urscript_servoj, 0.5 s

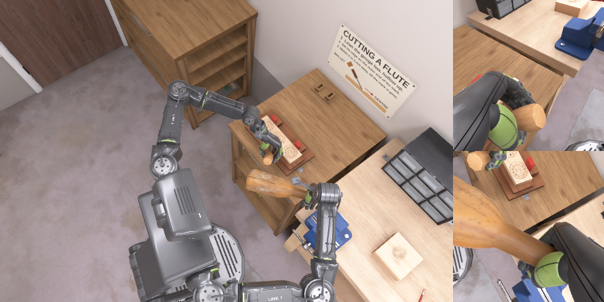R joints 88 22 -72 86 87 -94 22, 478 -47 1072, -37 -22 -90, 65 63 -42, 0, tips 13 52 118, 20 41 122, 5 35 118, -11 44 118, -29 47 109. L joints 92 67 -102 106 109 -43 20, 455 199 989, -30 -45 -84, -92 36 14, 26, tips -11 -25 119, 21 -64 124, 5 -69 126, -11 -75 122, -26 -68 109. Torso joints 456. Base. Camera 107 -254 2278, 14 39 -91, 93 -37 -2
servoj([1.5324, 0.3887, -1.2573, 1.4965, 1.5101, -1.6391, 0.3760]) # right
rq_move(255) # right
set_thumb([0.013, 0.052, 0.118]) # right
set_index([0.020, 0.041, 0.122]) # right
set_middle([0.005, 0.035, 0.118]) # right
set_ring([-0.011, 0.044, 0.118]) # right
set_little([-0.029, 0.047, 0.109]) # right
servoj([1.6069, 1.1624, -1.7870, 1.8525, 1.8953, -0.7473, 0.3562]) # left
rq_move(185) # left
set_thumb([-0.011, -0.025, 0.119]) # left
set_index([0.021, -0.064, 0.124]) # left
set_middle([0.005, -0.069, 0.126]) # left
set_ring([-0.011, -0.075, 0.122]) # left
set_little([-0.026, -0.068, 0.109]) # left
set_torso([0.456])
set_base([0.000, 0.000, 0.0000])

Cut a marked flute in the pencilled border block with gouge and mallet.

servoj([1.5274, 0.3915, -1.2462, 1.4882, 1.5278, -1.6364, 0.3701]) # right
set_thumb([0.018, 0.078, 0.102]) # right
set_index([0.017, 0.019, 0.107]) # right
set_ring([-0.011, 0.043, 0.119]) # right
set_little([-0.027, 0.047, 0.109]) # right
servoj([1.6460, 1.1813, -1.7597, 1.8823, 1.8983, -0.7965, 0.3866]) # left
rq_move(231) # left
set_thumb([0.004, -0.062, 0.107]) # left
set_index([0.020, -0.045, 0.117]) # left
set_middle([0.004, -0.057, 0.121]) # left
set_ring([-0.011, -0.070, 0.121]) # left
set_little([-0.025, -0.067, 0.109]) # left
set_base([0.000, 0.000, 0.0003])
